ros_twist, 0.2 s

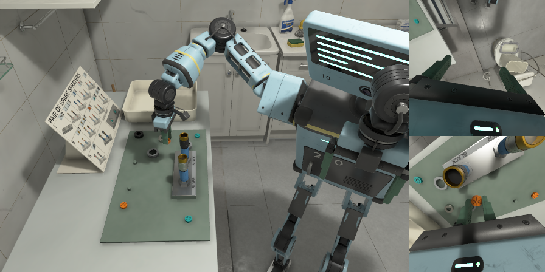R 248 -605 157, 0 0 -100, 95 33 0, 23. L 431 23 450, 0 0 -100, 0 100 0, 110. Base. Camera 931 -19 912, -65 -40 -64, -52 85 0

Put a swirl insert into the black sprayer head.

right_twist: {linear: {x: -0.067, y: 0.080, z: 0.160}, angular: {x: 0.01, y: 0.00, z: 0.17}}
right_gripper: {position: 0.021}
left_twist: {linear: {x: 0.000, y: 0.000, z: 0.000}, angular: {x: 0.00, y: 0.00, z: 0.00}}
left_gripper: {position: 0.110}
cmd_vel: {linear: {x: 0.000, y: 0.000}, angular: {z: 0.00}}
